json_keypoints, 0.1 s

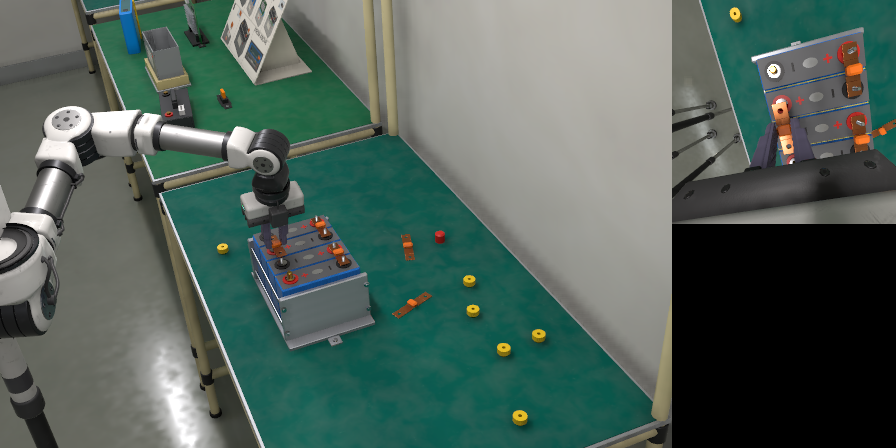R 625 323 173, -7 19 -98, 95 32 -1, 20. Base. Camera 771 -1079 1160, -1 82 -57, 100 -4 -8
{"arm": {"points": [633.4, 301.2, 290.3, 605.9, 317.1, 172.9, 643.7, 329.7, 172.5]}, "base": [0.0, 0.0, 0.000]}

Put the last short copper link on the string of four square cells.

{"arm": {"points": [632.0, 304.4, 287.2, 614.0, 323.6, 169.8, 633.0, 330.0, 169.6]}}
